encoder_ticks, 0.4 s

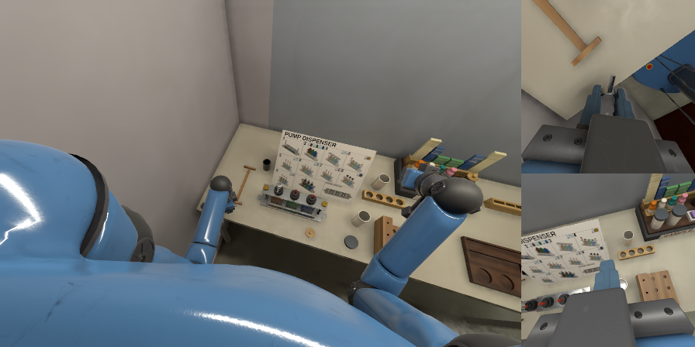R joints 16 9 133 10 -98 -9, 541 -311 1224, 70 -3 -71, -4 -100 0, 0. L joints 9 -7 98 -1 -90 -60, 384 268 883, 0 1 -100, -77 -63 -1, 23. Torso joints 842. Base. Head 18 58. Camera 95 20 1753, 50 16 -85, 31 -95 0
2232,2152,3564,2159,930,1950,0,2155,1963,3160,2040,1024,1365,23,842,0,0,2048,2250,2711

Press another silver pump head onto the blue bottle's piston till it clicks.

2233,2152,3563,2160,930,1949,0,1926,1905,3296,2042,945,1237,14,842,0,0,2048,2249,2711
